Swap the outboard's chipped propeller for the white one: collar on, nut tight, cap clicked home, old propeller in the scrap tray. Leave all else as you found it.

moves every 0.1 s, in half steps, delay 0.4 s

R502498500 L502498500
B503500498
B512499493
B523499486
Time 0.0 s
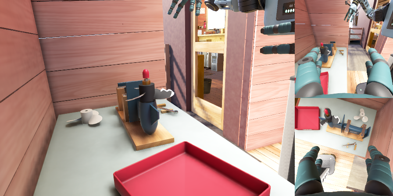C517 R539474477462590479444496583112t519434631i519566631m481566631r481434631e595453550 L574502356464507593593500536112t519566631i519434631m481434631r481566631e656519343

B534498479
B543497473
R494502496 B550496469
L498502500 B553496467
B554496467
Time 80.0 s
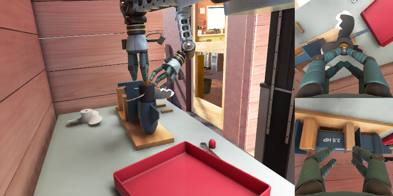C517 R507546472429557459550500413040t519472631i519528631m481528631r481472631e549452538 L492527415500600500498500400007t518512631i519489631m481494628r481507628e543469359

L527504488500350500500
L529504492500348500500e520534493
L530504498498348500500e520534497
L530504504498350500500e520534505
L529504510498350500500i499518492e521536513
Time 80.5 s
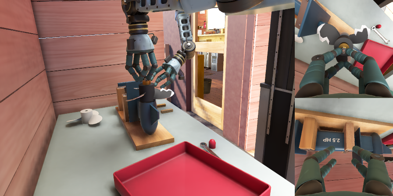C517 R507546472429557459550500413040t519472631i519528631m481528631r481472631e549452538 L494527411500600500585500447007t518511630i519488631m481494628r481506628e545474355

L525504514500350500500
L521506519500350500500t501491497i499518492
L518504521500350500500i499518492
L512504523500350498500i499518492
L508504522500362498500i499518492e517522543
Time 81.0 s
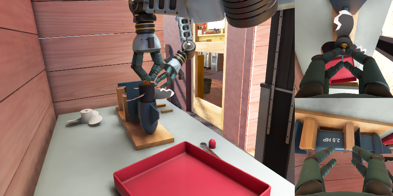C517 R507546472429557459550500413040t519472631i519528631m481528631r481472631e549452538 L499527411500600500588500547007t518511630i519488631m481494628r481506628e549481354

L503506520500384498500i499518492e513516537
L501504512498416500500t500495498i499509496m500504498r500496498
L500500506500450500500t500499500i500499500m500501500r500501500
L500498500500488500500t500502500i500498500m500498500r500502500
L502500494500526500500t500504500i500496500m500496500r500504500
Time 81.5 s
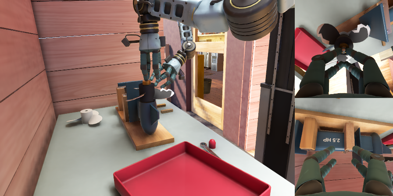C517 R507546472429557459550500413040t519472631i519528631m481528631r481472631e549452538 L502527415500600500508500600007t519511631i519488631m481494628r481506628e554488360

L503500486500564500500t500504500m500496500
L503500480500600500500
L500498478500626500500m500496501r500502501
L494498478500642500500m500495502r500504502e477468462
L490498479500646500500t500501500m500495502r500505502e475462466
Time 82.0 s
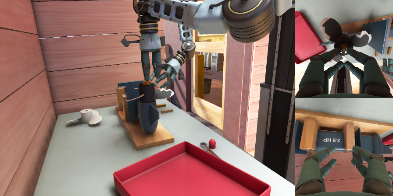C517 R507546472429557459550500413040t519472631i519528631m481528631r481472631e549452538 L502527416500600500490500599014t518514631i519485631m481492628r481509628e555489363

L485500481502648500500m500495502r500505502e476460470
L483500485502648500500
L479500489502648500500
L477498494500650500500
L478498500500650500500m500499500r500501500
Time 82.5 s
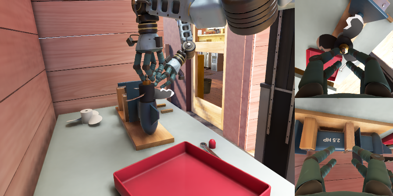C517 R507546472429557459550500413040t519472631i519528631m481528631r481472631e549452538 L500527412500600500571501570018t518517631i519483631m481486630r481514630e551484356

L480498503500650500500
L481498509500648500500
L483498513502648500500
L487498517502648500500
L491498521502650500500e483468521
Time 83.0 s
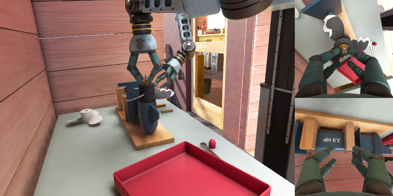C517 R507546472429557459550500413040t519472631i519528631m481528631r481472631e549452538 L496528411500600500597500475018t518517631i519483631m481483631r481517631e547477354

L496498522500650502500
L500498522500650502500
L506498524500648502500
L512498521500648500500
L515498519500648500500
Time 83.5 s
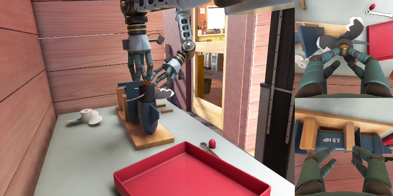C517 R507546472429557459550500413040t519472631i519528631m481528631r481472631e549452538 L492528414501600500527500404018t518517631i519483631m481483631r481517631e544471357

L519498517500648500500
L523498512502650500500
L525498508502650500500e495484492
L526498502500650500500
L526498498500636500500t500495500i500505500m500505500r500495500
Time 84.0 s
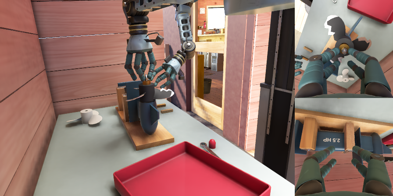C517 R507546472429557459550500413040t519472631i519528631m481528631r481472631e549452538 L493527418500600500439500421018t518517631i519483631m481483631r481517631e542467360

L522500494500614500500
L516498495500580500500t500495500i500505500m500505500r500495500
L510500495500546500500t500499500i500502500
Lt500496498i500507497m500506498r500495498
Lt500492496i500513494m500511495r500490495
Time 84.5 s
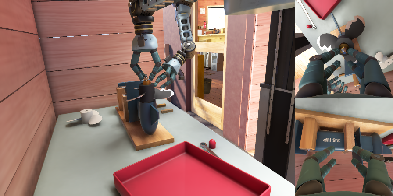C517 R507546472429557459550500413040t519472631i519528631m481528631r481472631e549452538 L498527420500600500402500519014t518515631i519485631m481485631r481515631e542465358

Lt500489495i500516492m500514493r500486493
hold
L504498498500496500500t500490496i500515493r500491496
L500500500500478500500
L496500500500452500500i500515494
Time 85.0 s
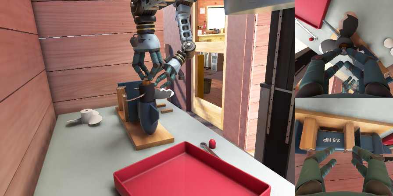C517 R507546472429557459550500413040t519472631i519528631m481528631r481472631e549452538 L499527420500600500411500545009t518513630i519488631m481494629r481507629e541464356

L490500503500414500500
L484502501500384500500
L482502497500364500500e501506518
L479504493500356500500
L481502489500352500500
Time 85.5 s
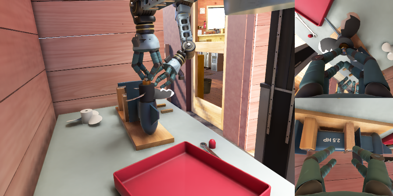C517 R507546472429557459550500413040t519472631i519528631m481528631r481472631e549452538 L498527420500600500405500531008t518512630i519489630m481494628r481506628e542464357

L485502485500352500500
L489502481500350502500
L492502476500350502500
L496502474500350500500e505514488
L502500474500352500500
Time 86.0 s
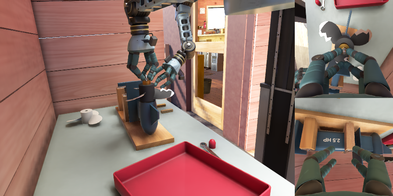C517 R507546472429557459550500413040t519472631i519528631m481528631r481472631e549452538 L494528419501600500419500441008t518513630i519489630m481494628r481506628e542466360

L506500473500352500500
L512500475500350500500
L516500477500350500500
L521502480500350500500
L525502484498352500500e515528485
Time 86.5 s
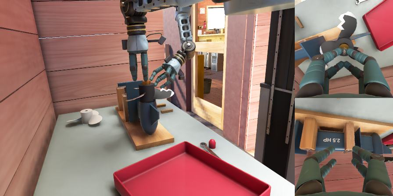C517 R507546472429557459550500413040t519472631i519528631m481528631r481472631e549452538 L492528415500600500509500400008t518513630i519489631m481494628r481506628e543469358

L527502488498352500500e515528489
L530500494498352500500
L530500498500352500500
L528502504500350500500
L527502508500350500500
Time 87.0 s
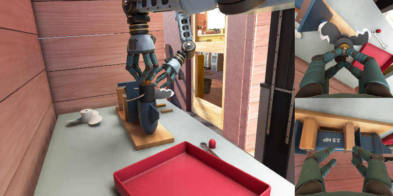C517 R507546472429557459550500413040t519472631i519528631m481528631r481472631e549452538 L495528411500600500590500457008t518512630i519488631m481494628r481506628e546475354

L525502514500350500500
L521500517498352500500t501492497i499516492e520530529
L516502521500352498500e517526535
L512502521500356498500
L507500520500374500500
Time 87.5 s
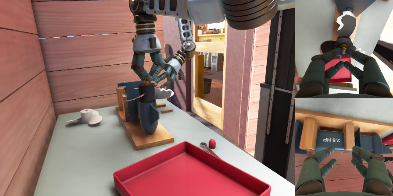C517 R507546472429557459550500413040t519472631i519528631m481528631r481472631e549452538 L500528411500600500583500556008t518512630i519488631m481494628r481506628e550482354

L505500516498400500500t500493498i500512495m500506497r500493497
L503498510498436500500t500498499i500504499m500502499r500498499
L502496504500470500500t500501500i500499500m500499500r500501500
L504496498500510500500t500503500i500497500m500497500r500503500
L503500492500546500500i500497500r500503500
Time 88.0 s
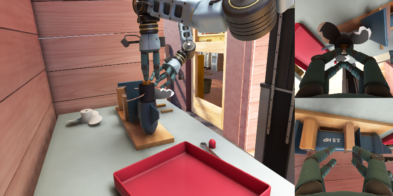C517 R507546472429557459550500413040t519472631i519528631m481528631r481472631e549452538 L502528415500600500500500600008t519512630i519488630m481494628r481506628e554487360

L503500484500586500500m500498500
L501500480500616500500m500496501r500504501e483478463
L496498476502636500500t500501500i500499500m500494501r500505501e479470459
L492498476502644500500i500499500m500494502r500505502e479466461
L486498479502648500500e478464470
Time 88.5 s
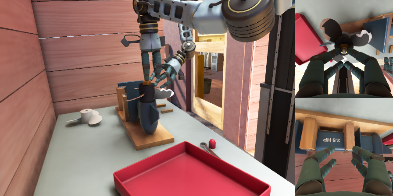C517 R507546472429557459550500413040t519472631i519528631m481528631r481472631e549452538 L502527416500600500495500600014t519515630i519485631m481492628r481509628e554488363

L485500483502648500500i500499500m500497501r500503501e478464478
L481500487500648500500t500501501m500498501e477462484
L479498491500648500500m500498501r500502501
L478498496500648500500
L478498502502648500500
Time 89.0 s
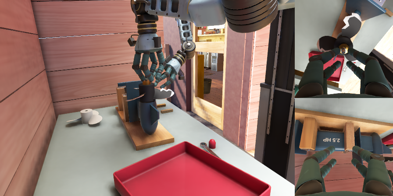C517 R507546472429557459550500413040t519472631i519528631m481528631r481472631e549452538 L500527412500600500578500563016t519516630i519484631m481485630r481514630e551483355

L478498508502650500500r500501500
L481498511502650500500
L485498515500650500500
L489498519500648502500
L494498523502648502500e487470519
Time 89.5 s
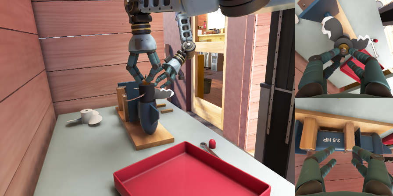C517 R507546472429557459550500413040t519472631i519528631m481528631r481472631e550452538 L495528411500600500594500465018t519517631i519483631m481483631r481517631e546476353

L500498522502648500500
L504498522500650500500
L510498523500650500500
L514498521500650500500
L517498519502648500500
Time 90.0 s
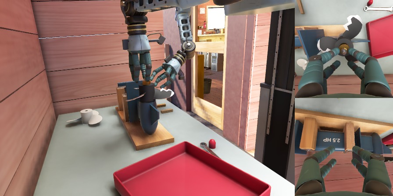C517 R507546472429557459550500413040t519472631i519528631m481528631r481472631e549452538 L492528415500600500518500402018t519517631i519483631m481483631r481517631e544470357

L521498515502648500500
L523498510502648500500
L526498504500650502500e495484488
L526498500500646502500t500494500i500504500m500505500r500495500
L524500496500626500500
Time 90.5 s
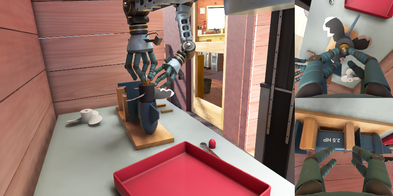C517 R507546472429557459550500413040t519472631i519528631m481528631r481472631e549452538 L494527419500600500424500435018t519517631i519483631m481483631r481517631e542467360

L518500495500600500500t500494500i500504500m500506500r500495500
L514500495500562500500t500500499i500504500m500504500r500495500
L510498497500532500500t500497498i500502499m500503499r500498499
Lt500492497i500508497m500508497r500493497
Lt500488495i500513494m500513493r500488494
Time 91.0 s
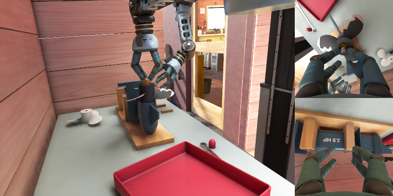C517 R507546472429557459550500413040t519472631i519528631m481528631r481472631e549452538 L498527420500600500404500526011t519513632i519486631m481487631r481514631e541464357

Lt500487495i500515494m500513493r500487494
Lr500490495
L502498500500488500500
L500498500500466500500
L494498502500432500500
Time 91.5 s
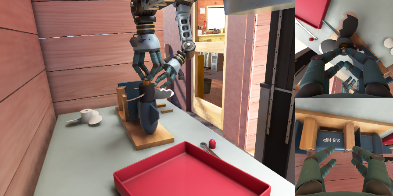C517 R507546472429557459550500413040t519472631i519528631m481528631r481472631e549452538 L499528420500600500411500546008t519512631i519488630m481495629r481507629e541464356

L488500503500396500500
L484500499500372500500
L482500495500358500500e501506518
L481500491500352500500e501506514
L483500487500348500500e501506510
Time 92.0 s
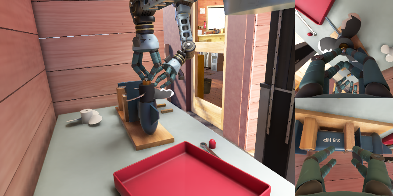C517 R507546472429557459550500413040t519472631i519528631m481528631r481472631e549452538 L498527420500600500403500525008t519512631i519488631m481495628r481507629e541464357

L487500483500348500500
L490500479500348500500
L494500476500348500500
L500500476500348500500
L504500476498348500500
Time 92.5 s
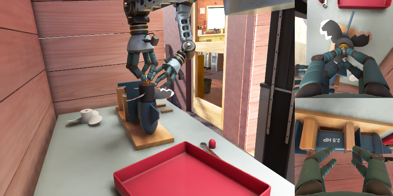C517 R507546472429557459550500413040t519472631i519528631m481528631r481472631e549452538 L493528419500600500425500434007t519512631i519488631m481495628r481507629e542466360

L508500475498348500500e509518483
L514500477500348500500
L519500479500350500500
L523500482500350500500
L525500486500350500500t500490496i500515493
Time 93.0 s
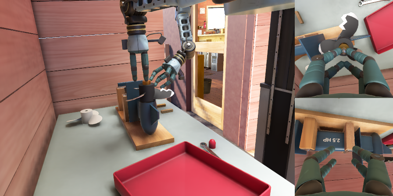C517 R507546472429557459550500413040t519472631i519528631m481528631r481472631e549452538 L492528414500600500519500402007t519512631i519488631m481495628r481507629e543470358

L527500492498348500500
L528500496498348500500e520532497
L528500502500348500500e518530503
L527500506500348500500
L525500510500350500500
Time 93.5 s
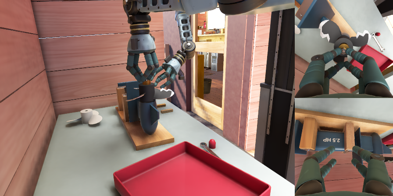C517 R507546472429557459550500413040t519472631i519528631m481528631r481472631e550452538 L495527411500600500594500466007t519511631i519487631m481495628r481507629e546475354

L523500514500350500500
L519500519500350500500
L514500521500350500500
L509500519500364498500e515522539
L505500518500386498500e509514535
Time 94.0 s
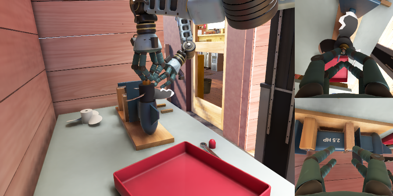C517 R507546472429557459550500413040t519472631i519528631m481528631r481472631e549452538 L500527412500600500577500564007t518511631i519487631m481495628r481507629e550481354

L503498512498418500500t500495499i500508497m500505498r500495498
L502496506t499500500i500499500m500499500r500499500
L504496500500492500500t500502500i500498500m500498500r500502500
L506498494500528500500t500504499i500496500m500496500r500504500
L505500486500566500500i500496500r500504500
